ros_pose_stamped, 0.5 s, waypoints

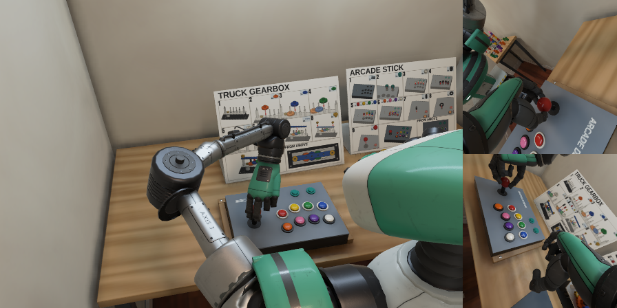R 420 -148 125, 0 1 -100, 76 65 1, 29, tips 16 17 107, 16 77 107, 6 44 75, -10 40 66, -21 39 60. L 430 145 104, -1 -1 -100, 88 -47 0, 23, tips 14 -29 124, 25 -70 126, 6 -63 124, -10 -42 56, -22 -41 51. Base. Camera -159 308 789, 77 -13 -63, -18 -98 -2
right_pose: {position: {x: 0.4198, y: -0.1480, z: 0.1253}, orientation: {x: 0.419, y: 0.908, z: 0.004, w: 0.000}}
right_gripper: {position: 0.0289}
right_thumb: {thumb_x: 0.0160, thumb_y: 0.0166, thumb_z: 0.1069}
right_index: {index_x: 0.0163, index_y: 0.0773, index_z: 0.1074}
right_middle: {middle_x: 0.0064, middle_y: 0.0437, middle_z: 0.0746}
right_ring: {ring_x: -0.0101, ring_y: 0.0402, ring_z: 0.0660}
right_little: {little_x: -0.0210, little_y: 0.0388, little_z: 0.0600}
left_pose: {position: {x: 0.4304, y: 0.1454, z: 0.1038}, orientation: {x: 0.857, y: 0.515, z: -0.007, w: 0.003}}
left_gripper: {position: 0.0230}
left_thumb: {thumb_x: 0.0138, thumb_y: -0.0285, thumb_z: 0.1238}
left_index: {index_x: 0.0247, index_y: -0.0695, index_z: 0.1256}
left_middle: {middle_x: 0.0057, middle_y: -0.0634, middle_z: 0.1242}
left_ring: {ring_x: -0.0104, ring_y: -0.0424, ring_z: 0.0560}
left_little: {little_x: -0.0219, little_y: -0.0414, little_z: 0.0509}
base: {forward: 0.0000, left: 0.0000, turn_left: 0.000}

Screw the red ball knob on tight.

right_pose: {position: {x: 0.4201, y: -0.1470, z: 0.1257}, orientation: {x: 0.413, y: 0.911, z: 0.001, w: -0.001}}
right_gripper: {position: 0.0286}
right_thumb: {thumb_x: 0.0152, thumb_y: 0.0169, thumb_z: 0.1069}
right_index: {index_x: 0.0161, index_y: 0.0774, index_z: 0.1072}
right_middle: {middle_x: 0.0057, middle_y: 0.0438, middle_z: 0.0750}
right_ring: {ring_x: -0.0102, ring_y: 0.0413, ring_z: 0.0649}
right_little: {little_x: -0.0206, little_y: 0.0389, little_z: 0.0600}
left_pose: {position: {x: 0.4314, y: 0.1489, z: 0.1056}, orientation: {x: 0.919, y: 0.395, z: -0.002, w: -0.003}}
left_gripper: {position: 0.0083}
left_thumb: {thumb_x: 0.0195, thumb_y: -0.0555, thumb_z: 0.1138}
left_index: {index_x: 0.0220, index_y: -0.0515, index_z: 0.1204}
left_middle: {middle_x: 0.0058, middle_y: -0.0544, middle_z: 0.1202}
left_ring: {ring_x: -0.0107, ring_y: -0.0425, ring_z: 0.0558}
left_little: {little_x: -0.0215, little_y: -0.0413, little_z: 0.0508}
base: {forward: 0.0002, left: 0.0000, turn_left: 0.000}
